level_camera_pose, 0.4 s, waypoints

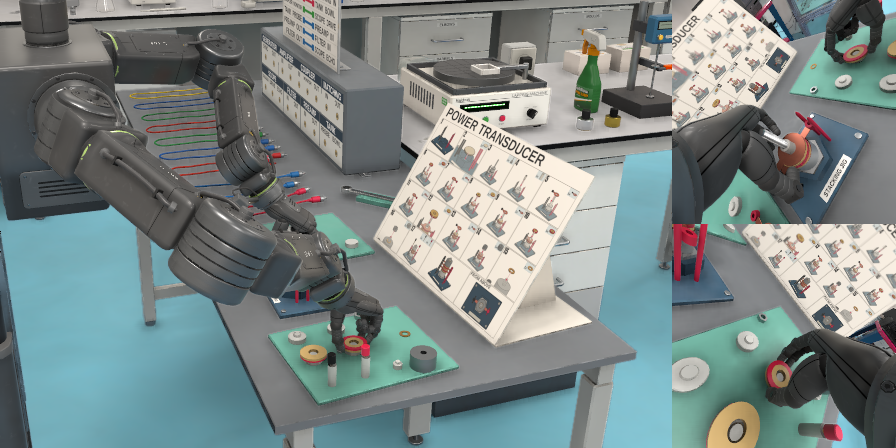R 40 728 1164, 0 100 0, 76 0 65, 36, tips 13 15 104, 20 63 105, 5 65 105, -9 34 54, -18 33 49. L -58 684 1361, -2 100 -2, -100 -1 4, 32, tips 13 -9 92, 13 -69 92, 6 -37 57, -8 -34 51, -18 -33 46. Base. Camera 753, 1 41 91, 100 -2 0
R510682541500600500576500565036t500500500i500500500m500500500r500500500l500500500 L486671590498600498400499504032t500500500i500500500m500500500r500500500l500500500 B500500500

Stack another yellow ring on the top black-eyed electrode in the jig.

R510678541500600500576500565020t500512498i500495500m500494498r500500497l501500498 L486668590498600498400498504033t500501500i500499500m500500505r500500504l500500504
